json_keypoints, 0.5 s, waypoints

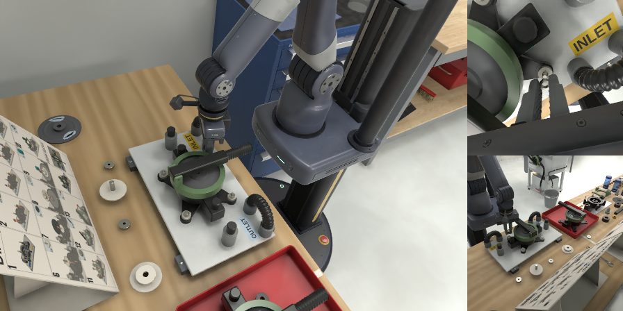R 370 7 57, 0 0 -100, -33 -95 0, 12. Base. Camera 709 546 740, -42 -53 -74, -86 50 13
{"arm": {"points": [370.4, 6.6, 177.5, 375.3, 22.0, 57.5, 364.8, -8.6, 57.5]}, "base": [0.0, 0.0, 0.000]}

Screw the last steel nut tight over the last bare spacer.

{"arm": {"points": [370.2, 6.0, 169.1, 375.0, 19.9, 49.1, 365.4, -7.5, 49.1]}}
